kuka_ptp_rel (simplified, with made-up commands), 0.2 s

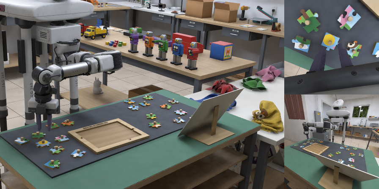R joints 1 102 90 100 77 89 134, 556 -398 85, -1 1 -100, 81 59 0, 30. Torso joints 620. Base. Camera 1732 -1289 750, -57 75 -33, 78 62 5

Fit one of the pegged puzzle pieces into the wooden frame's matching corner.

PTP_REL {A1 0.85, A2 -1.50, A3 1.49, A4 -0.53, A5 1.48, A6 -1.21, A7 1.14}
